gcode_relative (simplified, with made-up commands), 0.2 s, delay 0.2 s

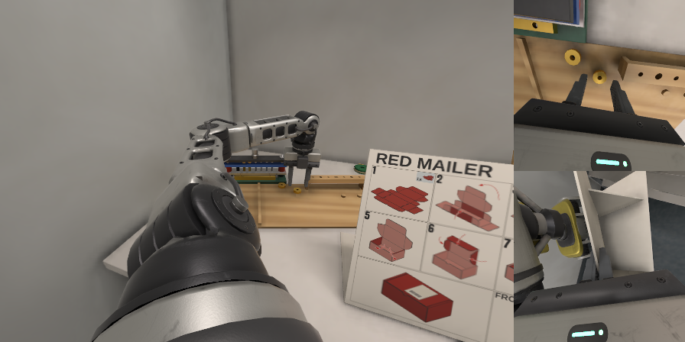R 242 -111 174, -46 35 -81, 87 0 -49, 3. L 363 587 50, 0 0 -100, 92 -39 0, 43. Base. Head 74 29. Camera 66 87 405, 25 84 -48, 96 -28 0

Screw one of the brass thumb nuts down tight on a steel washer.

T1 G91 G1 X0.0 Y0.0 Z0.0 A0.0 B0.0 C0.0 S0.0
T2 G91 G1 X0.2 Y-0.4 Z-14.4 A-0.3 B-0.1 C0.0 S43.4
